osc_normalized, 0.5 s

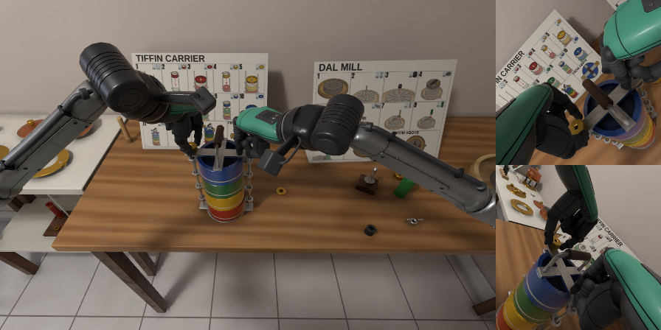R 471 12 212, 25 26 -93, 66 66 36, 0, tips 21 44 80, 17 51 125, 6 44 74, -10 40 66, -22 38 60. L 476 113 221, 1 -1 -100, -97 26 -1, 7, tips 15 -34 123, 16 -67 125, 7 -45 70, -9 -41 63, -21 -39 57. Base. Head 0 42. Camera 110 -1 543, 70 0 -72, 0 -100 0

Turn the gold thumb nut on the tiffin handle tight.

[0.000, 0.000, 0.000, 0.000, 0.000, 0.000, 1.00, 0.000, 0.000, 0.000, 0.000, -0.007, 0.000, 0.000, 0.000, 0.000, 0.000, 0.000, 0.000, 0.000, 0.000, 0.000, 0.000, 0.000, 0.000, 0.000, 0.000, 0.000, 0.99, -0.042, -0.036, -0.001, 0.042, 0.022, -0.001, 0.000, 0.000, 0.000, 0.000, 0.000, 0.000, 0.000, 0.000, 0.000, 0.000, 0.000, 0.000, 0.000, 0.000]
